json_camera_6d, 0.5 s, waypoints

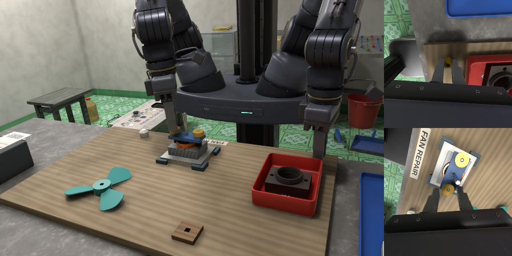R -46 -13 745, 16 92 36, 3 36 -93, 36. L 278 54 673, 9 91 40, -55 38 -74, 15. Base. Camera 386, -9 -91 -40
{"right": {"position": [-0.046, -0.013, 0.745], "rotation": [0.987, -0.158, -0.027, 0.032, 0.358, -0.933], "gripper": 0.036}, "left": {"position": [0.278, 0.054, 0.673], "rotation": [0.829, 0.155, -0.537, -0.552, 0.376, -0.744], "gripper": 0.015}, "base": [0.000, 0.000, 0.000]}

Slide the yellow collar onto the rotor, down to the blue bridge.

{"right": {"position": [-0.050, -0.015, 0.747], "rotation": [0.318, -0.388, 0.865, 0.935, -0.020, -0.353], "gripper": 0.036}, "left": {"position": [0.278, 0.054, 0.673], "rotation": [0.829, 0.155, -0.537, -0.552, 0.377, -0.744], "gripper": 0.000}, "base": [0.000, 0.000, 0.000]}
